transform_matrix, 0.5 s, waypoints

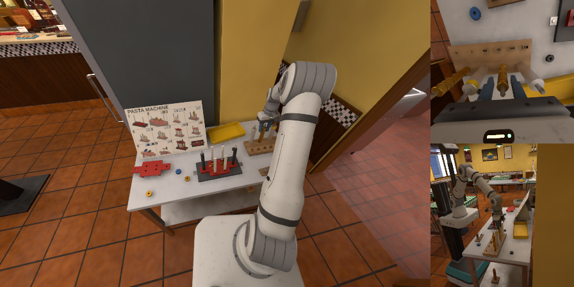R 623 -170 136, 0 0 -100, -17 98 0, 37. Base. Camera 2 147 721, 66 -3 -75, -4 -100 0
matrix: -0.985 -0.173 0.001 0.623 -0.173 0.985 -0.002 -0.170 -0.001 -0.002 -1.000 0.136; gripper: 0.037
base: 0.000 0.000 0.000

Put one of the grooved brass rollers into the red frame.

matrix: -0.985 -0.173 0.002 0.623 -0.173 0.985 -0.002 -0.169 -0.001 -0.002 -1.000 0.136; gripper: 0.014
